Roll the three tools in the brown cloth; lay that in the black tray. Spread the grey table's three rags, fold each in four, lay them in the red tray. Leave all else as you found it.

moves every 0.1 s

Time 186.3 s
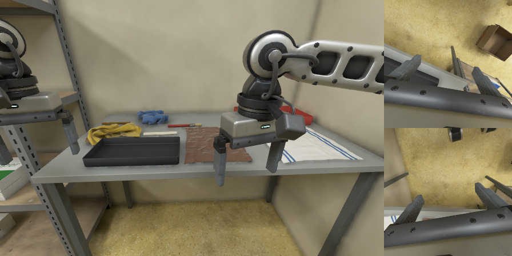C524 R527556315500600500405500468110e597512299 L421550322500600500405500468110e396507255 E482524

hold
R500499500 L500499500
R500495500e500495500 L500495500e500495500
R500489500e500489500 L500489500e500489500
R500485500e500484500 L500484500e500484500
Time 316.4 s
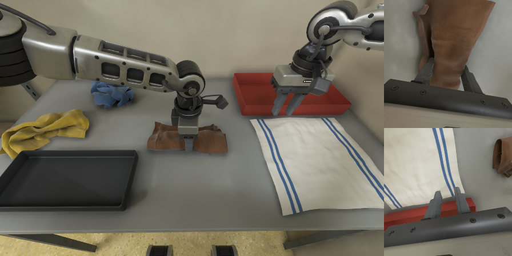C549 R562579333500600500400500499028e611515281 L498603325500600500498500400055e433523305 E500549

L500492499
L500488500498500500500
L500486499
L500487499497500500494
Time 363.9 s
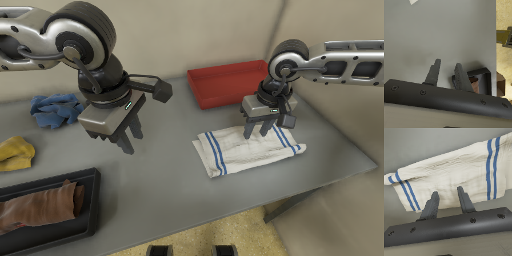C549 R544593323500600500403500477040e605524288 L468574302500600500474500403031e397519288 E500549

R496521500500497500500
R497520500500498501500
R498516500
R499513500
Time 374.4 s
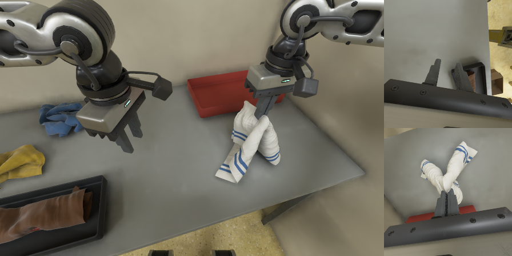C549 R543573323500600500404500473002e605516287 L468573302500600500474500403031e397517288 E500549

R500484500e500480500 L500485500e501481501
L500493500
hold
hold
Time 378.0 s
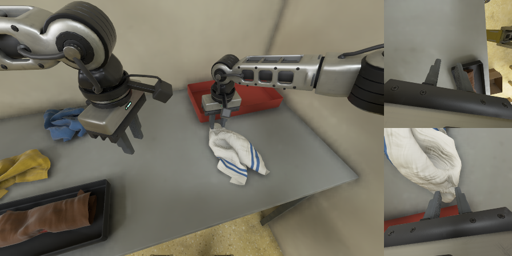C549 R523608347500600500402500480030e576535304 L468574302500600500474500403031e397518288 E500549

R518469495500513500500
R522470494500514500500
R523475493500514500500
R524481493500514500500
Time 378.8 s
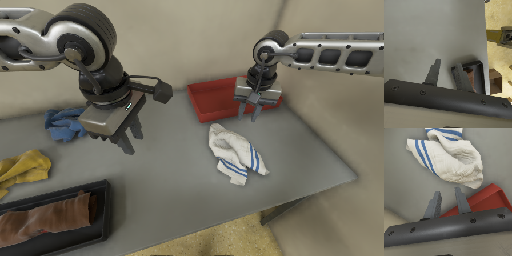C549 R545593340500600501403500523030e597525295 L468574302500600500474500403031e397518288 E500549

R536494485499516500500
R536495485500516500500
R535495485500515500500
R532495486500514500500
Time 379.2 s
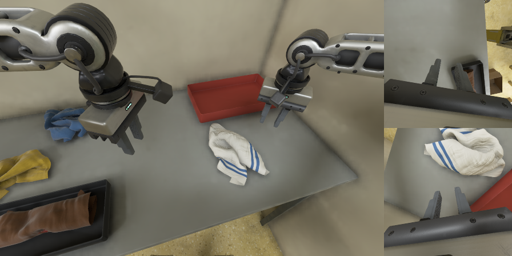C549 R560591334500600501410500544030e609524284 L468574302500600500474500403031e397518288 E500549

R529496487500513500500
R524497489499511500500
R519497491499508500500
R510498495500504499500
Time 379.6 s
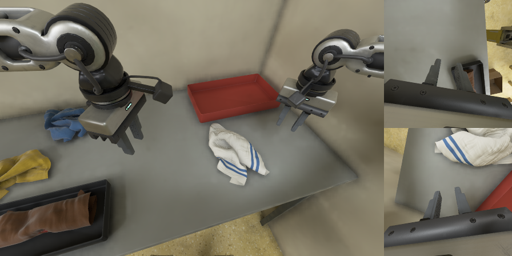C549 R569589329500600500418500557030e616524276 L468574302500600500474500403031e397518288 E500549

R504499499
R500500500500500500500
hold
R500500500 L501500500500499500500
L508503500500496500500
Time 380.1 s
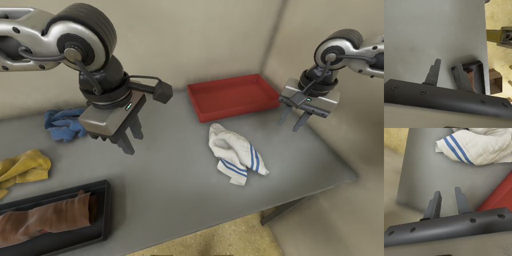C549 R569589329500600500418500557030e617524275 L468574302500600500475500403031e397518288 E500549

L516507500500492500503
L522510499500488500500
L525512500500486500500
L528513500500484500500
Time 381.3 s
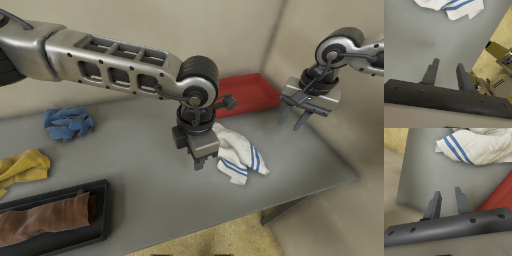C549 R569589329500600500418500557030e616523275 L503591301499600500540500409041e432524305 E500549

L528519499500485500500
L528522499500485500500
L529522498501485500500
L528523498501485500500
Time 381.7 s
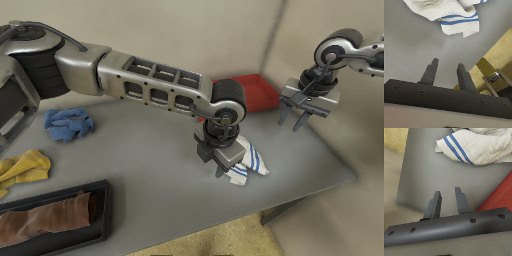C549 R569589329500600500418500557030e616523275 L515600301499600500560500420041e445530306 E500549

L527523498500485499500
L525522499500486499500
L522520499500488500500
L519517499500490500500
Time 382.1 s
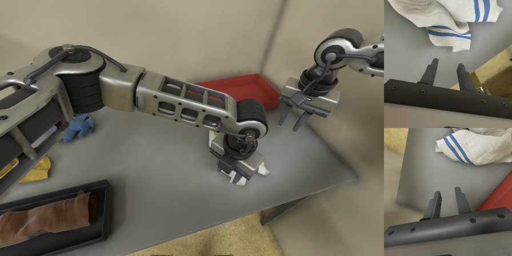C549 R569589329500600500418500557030e616523275 L526609300499600499575500434041e456537305 E500549

L515514499501492500500
L508508499501495499500
L503502500
L500500500500500500500
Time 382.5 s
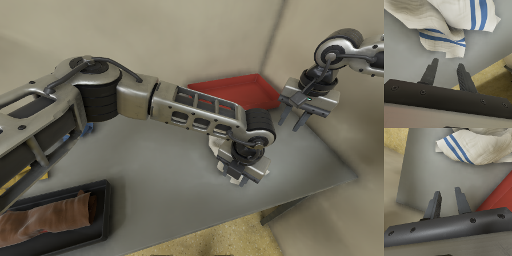C549 R569589329500600500418500557030e616523276 L530613300500600500580500440041e460539304 E500549

hold
L500500500500499500494
L500503500500496500500
L500506500500492500494
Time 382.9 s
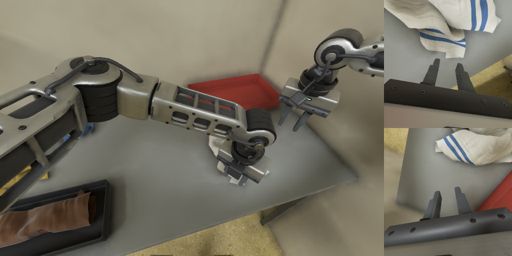C549 R569589329500600500418500557030e616523275 L530614300500600500582500442035e461540304 E500549

L500509500500488500500
L500510501500486500495
L500510501500487500500
L500509500500490500500
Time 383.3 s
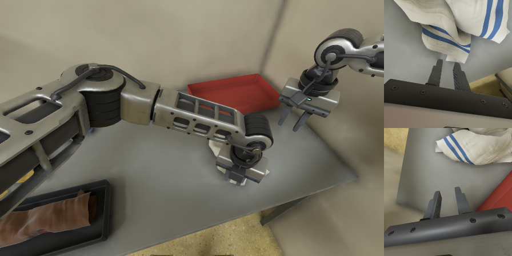C549 R569589329500600500418500557030e616523275 L530618300499600500591500458024e461542303 E500549

L500505500500494500500
hold
hold
hold
L500503500500500499500
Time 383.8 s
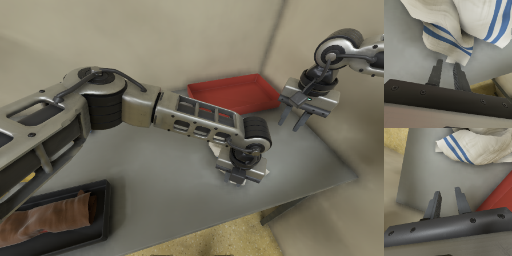C549 R569589329500600500418500557030e616523275 L530619300499600500593500463024e461543303 E500549

L500507500500499499500
L500509500
L501508500499499499500
L501505500
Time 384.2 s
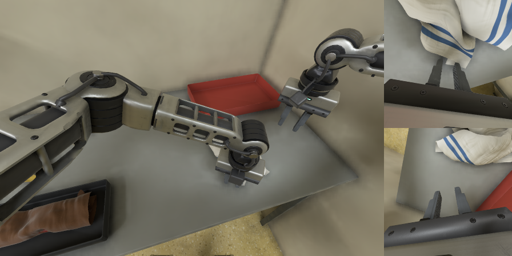C549 R569589329500600500418500557030e616523276 L530621300501600499593499464024e461545303 E500549

hold
hold
L500505500
L502505499500499501492
L503504499
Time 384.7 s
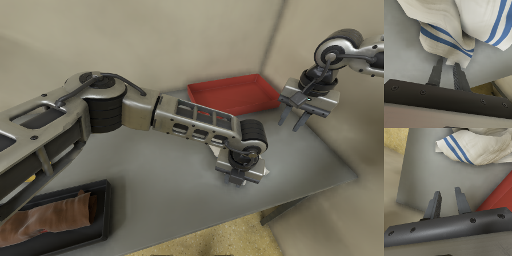C549 R569589329500600500418500557030e617523276 L531622300502600499594498465024e461545303 E500549

L503504498500500501487
L501504499
L501504499500500501494
L502504498500500501494
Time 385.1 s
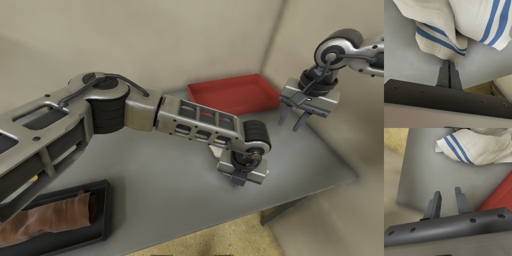C549 R569589329500600500418500557030e616523276 L532621300502600499594498465001e462545303 E500549

L502504498
hold
hold
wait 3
L499500498
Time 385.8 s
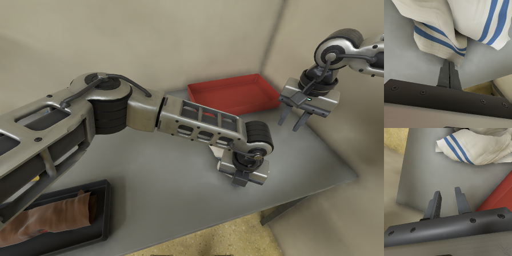C549 R569589329500600500418500557030e616523276 L533621300502600500594498465000e463545302 E500549

L497496497
L496492497500501501500
L496488497
L497488497500500501500
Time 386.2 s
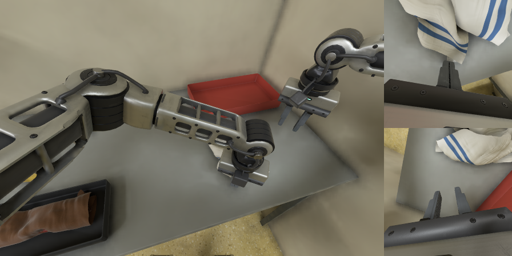C549 R569589329500600500418500557030e616523276 L531618298501600500593499464000e462543303 E500549

L497490497
L498495499500500501500
hold
L500500500
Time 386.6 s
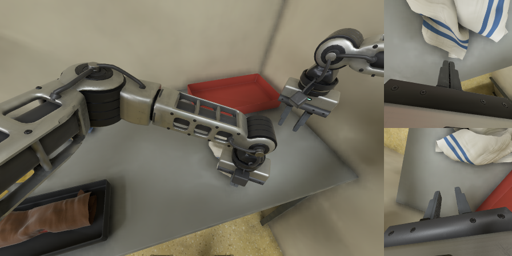C549 R569589329500600500418500557030e616523275 L530616298500600500593500464000e461541303 E500549

hold
L500500501500501500516
L498499509500506500500
L496498518500512500519
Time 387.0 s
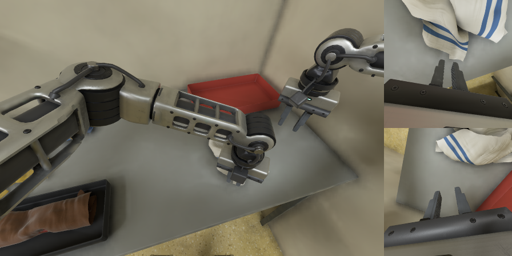C549 R569589329500600500418500557030e616523276 L530615300499600500591500459029e461541304 E500549

L495497522500515500500
L496498520500515500500
L498502514500510500500
L499507508500506500500
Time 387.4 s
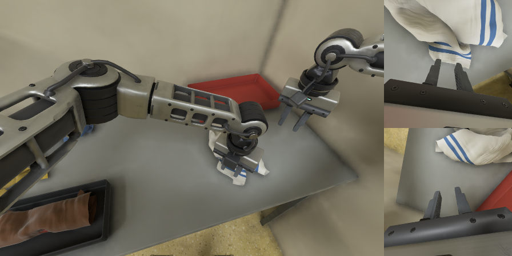C549 R569589329500600500418500557030e616523275 L528616307499600500582500443030e459541304 E500549

L500512504500503500500
L500515503500502500500
L500515502500502500500
L500512502
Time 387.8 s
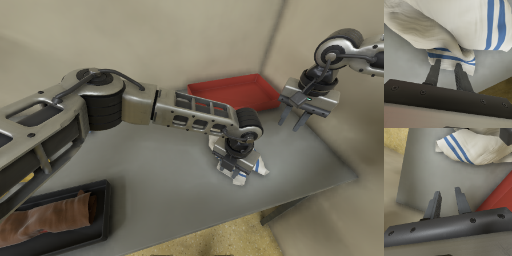C549 R569589329500600500418500557030e616523275 L528621309499600500580500440030e460544303 E500549

L501507501
hold
hold
hold
L499505500500500500497
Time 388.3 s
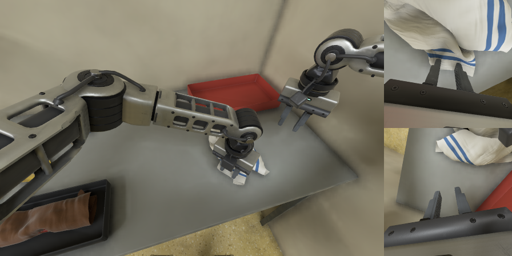C549 R569589329500600500418500557030e616523276 L529621309500600499580500440030e461544303 E500549

L499505500500500500490
hold
L499504500500500501490
L499504500500499501490
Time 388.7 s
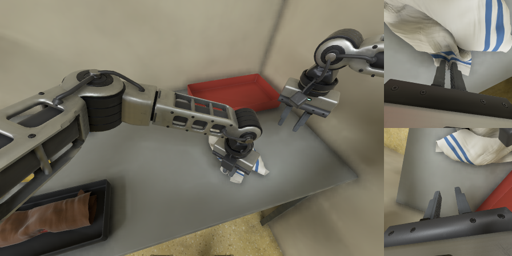C549 R569589329500600500418500557030e616523276 L529621309501600499580499440011e460544303 E500549

L498504500500499501496
hold
L498504500500500501495
hold
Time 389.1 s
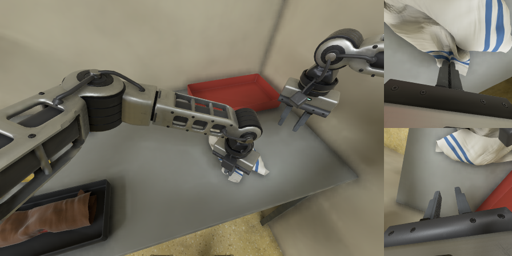C549 R569589329500600500418500557030e616523276 L529621309501600499580499440002e460544303 E500549

hold
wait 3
L497497500500501501500
L495490499500503501500
L494482498500504500500
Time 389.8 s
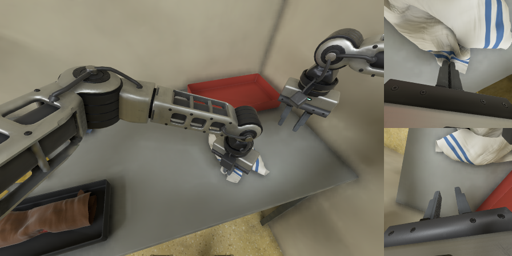C549 R569589329500600500418500557030e616523275 L528619308500600500578500438002e459543303 E500549

L494477498500505500500
L493477499500505500500
L491480498500506500500
L487482497500508500500
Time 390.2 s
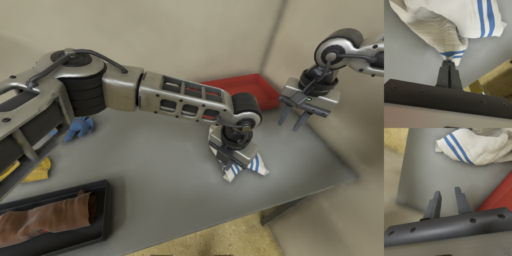C549 R569589329500600500418500557030e616523275 L524609308500600500573500432002e455537305 E500549

L484484496500510501500
L479485496500512501500
L475486495500513500500
L471487494499515500500
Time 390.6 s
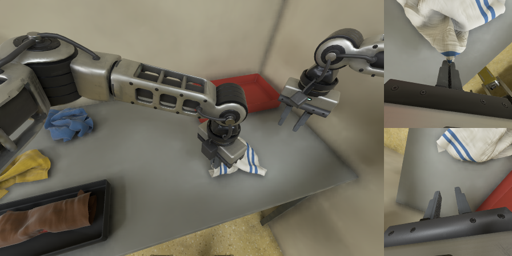C549 R569589329500600500418500557030e616523275 L515603306500600500560500420002e446532306 E500549

L469488494499516500500
L470488495500515500500
L472489495500514500500
L477492495500512501500
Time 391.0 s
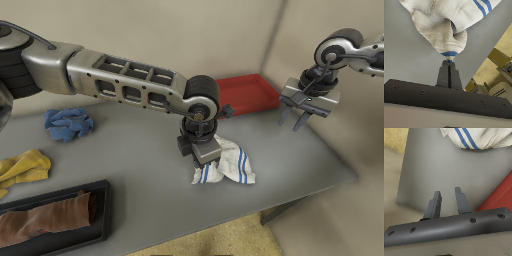C549 R569589329500600500418500557030e616523275 L502598303500600500541500409002e433529305 E500549

L482494497500509501500
L490496498500505500500
hold
hold
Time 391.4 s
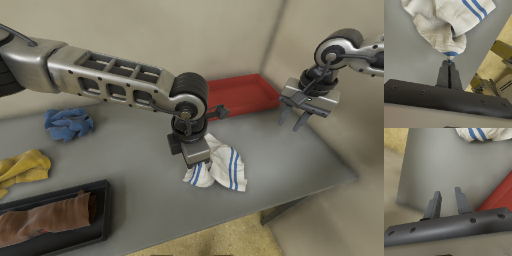C549 R569589329500600500418500557030e616523275 L499597302500600500535500406002e428527304 E500549

hold
hold
hold
R497502498500504500500 L500500500500501499500
R493504495500508500500 L500500500500501498500
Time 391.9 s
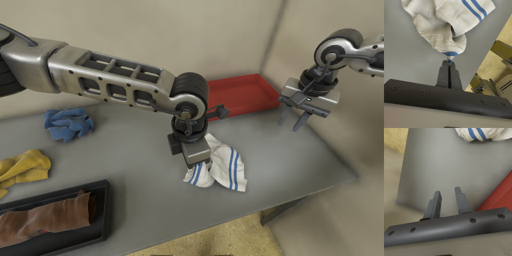C549 R569589329500600500419500559030e616523276 L499597302500600500535500406002e428527304 E500549

R491505493500511500500 L500500500501500497500
R490506492500512500500 L500500500501500497500
R489506491500514500500 L500500500501501497500
R487507490500515500500 L500500500501501496500
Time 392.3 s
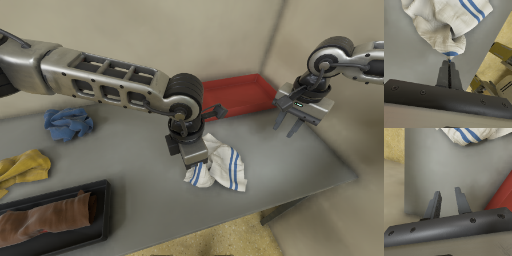C549 R565592326500600500431500572030e616524276 L499597302505600501534500406002e425528304 E500549

R486507490500516500500 L500500500501500495500
R486507489500516500500 L500500501501500496500
R486508489500517500500 L500500500501501496500
R486509489500517500500 L500500500501501495500
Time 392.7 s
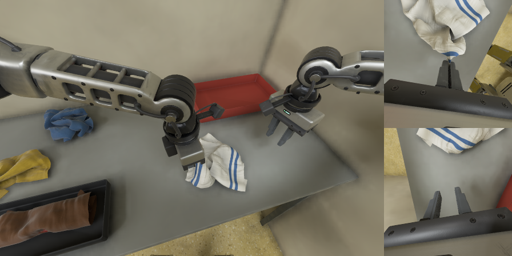C549 R559595321501600500450500587030e615525278 L499597302511599503533499406002e422529303 E500549

R485509489500517500500 L499500500501501495500e490500497
R484509489500517501500 L500500500501501495500
R485510489500517501500 L500500500502500495500
R485511489500517500500 L500501500502500496500
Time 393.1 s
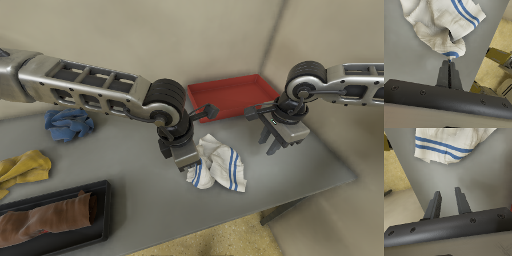C549 R553600316500600500473500596030e613527281 L499597303518598505532499405002e418530301 E500549

R485510490500515500500 L500500500501501496500
R486511490500514500500 L500500500501501496500
R487512491500513500500 L500500500501501496500
R487512492500512500500 L500500500501501496500
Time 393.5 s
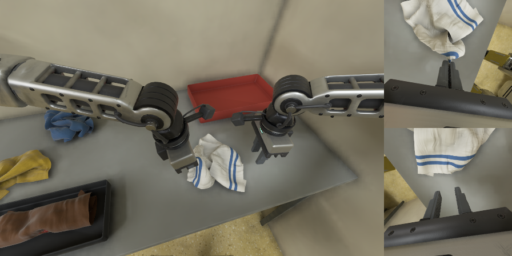C549 R547604312500600500494500600030e610529284 L499597303524597506531498405002e415531300 E500549

R487515492500510500500e492504509 L500500500501501496500
R488518493500509500500 L500500500501501496500
R488520494500508500500 L500500500501501497500
R488522494500507500500 L500499500502501497500
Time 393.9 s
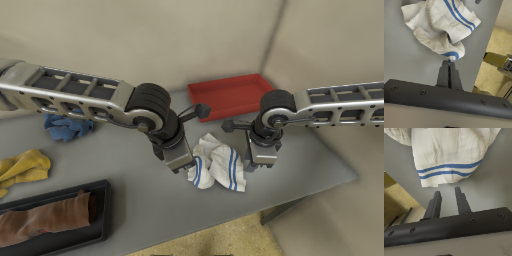C549 R541611309501600500508500600030e606532288 L499597303529595507530498405002e412532298 E500549

R490521495500506500500 L500500500501500497500
R491517496500505500500 L500500500501500497500
R495509498 L500500500
hold
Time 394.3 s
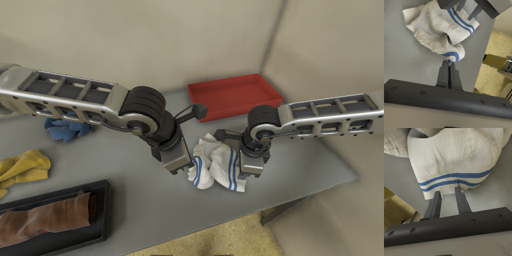C549 R538618307501600500515500599030e602536290 L499597303533594509530499404002e410533297 E500549

hold
R500504500
R500508501
R500511502
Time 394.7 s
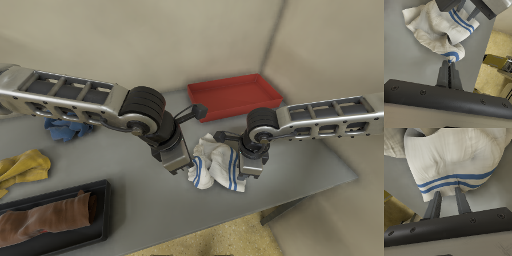C549 R538620308501600500515500599030e602537291 L499597303533594509530499404002e410533297 E500549

R499509503
R499506502
hold
hold
R500504500501500500497
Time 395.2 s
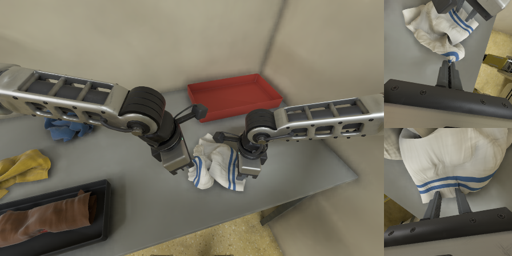C549 R537621308501600500515500599030e601538291 L499597303533594509530499405002e410533298 E500549

R500503500501500500490
hold
R501503501500501500490
R501503501500501500490
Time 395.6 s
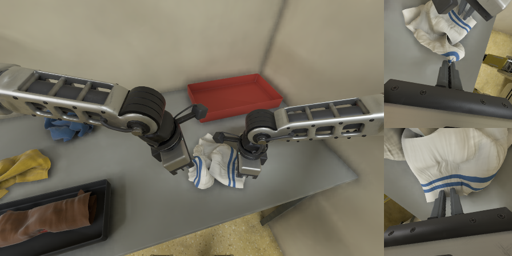C549 R537621308500600500515500599011e601538291 L499597303533594509530499404002e410533298 E500549

R501503501501500500496
hold
R501503500500500500495
hold
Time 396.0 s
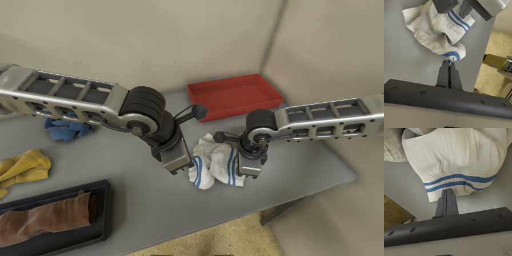C549 R537621308500600500515500599000e601538291 L499597303533594509530499404002e410533298 E500549

hold
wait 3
R501496501500500499508
R501490503500500499515
R500487504
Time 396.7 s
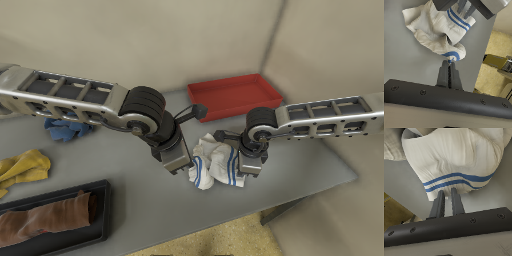C549 R537619309501600500515500599015e601537291 L499597303533594509530499405002e410533297 E500549

R500488504500500500509
R501493508
R501497512500500500506
R500499512
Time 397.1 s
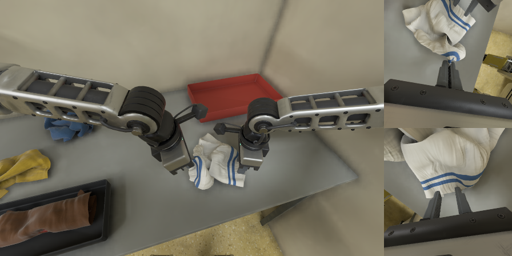C549 R538616312500600500515500599030e601536291 L499597303533594509530499405002e410533297 E500549

R500501510
R500506506
R500511503
R500514501
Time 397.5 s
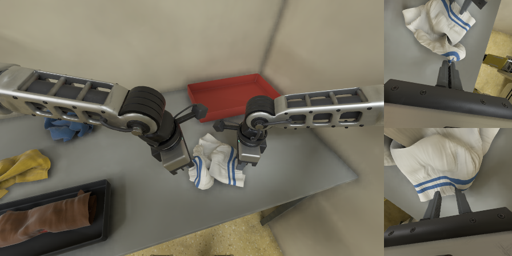C549 R537618315500600500515500599030e600537292 L499597303533594509530499405002e410533297 E500549

R500514500e497503502
R500509500
hold
hold
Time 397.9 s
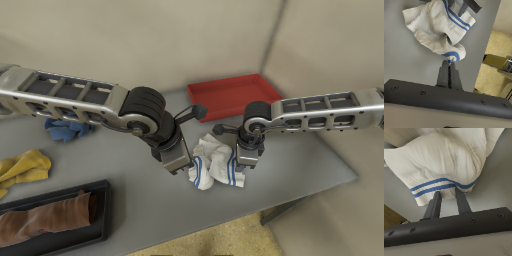C549 R538621315500600500515500599030e599538293 L499597303533594509530499404002e410533298 E500549

R501503500501500500497
R501503500501500500490
hold
R501503501500501500490
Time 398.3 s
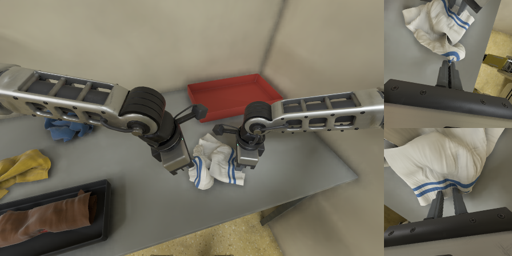C549 R538621315500600500515500599011e600538292 L499597303533594509530499404002e410533298 E500549

R501503500500500500490
R500503500500500500496
hold
R501503500500500500495
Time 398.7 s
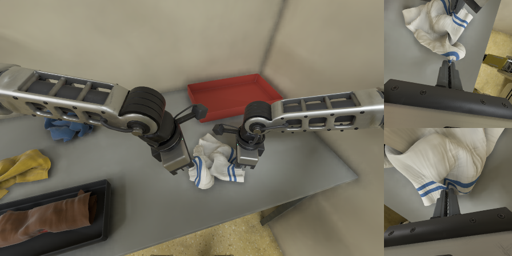C549 R537621315500600500515500599000e599538292 L499597303533594509530499404002e410533298 E500549

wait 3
R501502500
hold
hold
R501498500
R501493500
